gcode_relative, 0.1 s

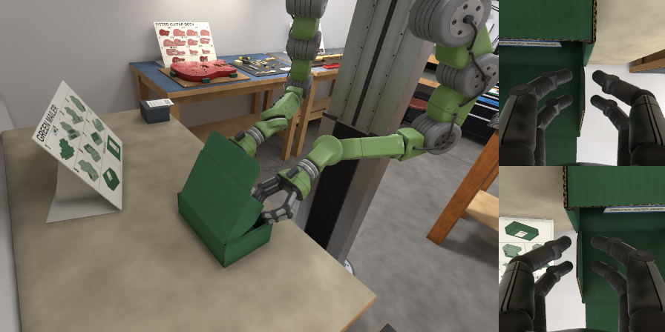R 457 -122 125, 89 -1 -45, 2 100 0, 24, tips 19 -20 147, 18 20 146, -18 20 147, -18 -20 146. L 460 97 126, 89 -1 -45, 1 100 0, 24, tips 18 20 146, 18 -20 147, -18 -20 147, -18 20 146. Base. Camera 856 446 611, -57 -60 -56, -76 64 9

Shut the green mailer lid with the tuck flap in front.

T1 G91 G1 X-7.4 Y0.3 Z12.1 A0.0 B2.7 C0.0 S24.0
T2 G91 G1 X-6.9 Y-0.4 Z11.9 A-0.1 B2.7 C0.0 S24.3
